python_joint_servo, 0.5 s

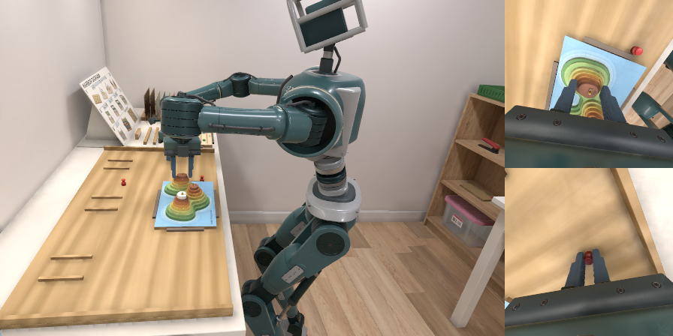R joints 86 12 -103 58 -87 76 44, 573 -81 23, 0 0 -100, 3 -100 0, 14. L joints 97 39 -107 110 91 -77 8, 423 142 79, 0 0 -100, -88 -48 0, 41. Torso joints 395. Base. Camera 10 1054 574, 18 -89 -42, -97 -24 9
right.servo_j([1.495, 0.212, -1.795, 1.013, -1.510, 1.331, 0.772])
right.gripper.move(0.014)
left.servo_j([1.698, 0.677, -1.865, 1.911, 1.591, -1.339, 0.148])
left.gripper.move(0.041)
torso.move(0.395)
base.move(0.000, 0.000, 0.000)

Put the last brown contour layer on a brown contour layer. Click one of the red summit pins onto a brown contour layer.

right.servo_j([1.531, 0.193, -1.787, 1.103, -1.507, 1.358, 0.877])
right.gripper.move(0.000)
left.servo_j([1.734, 0.709, -1.831, 1.876, 1.643, -1.388, 0.075])
left.gripper.move(0.028)
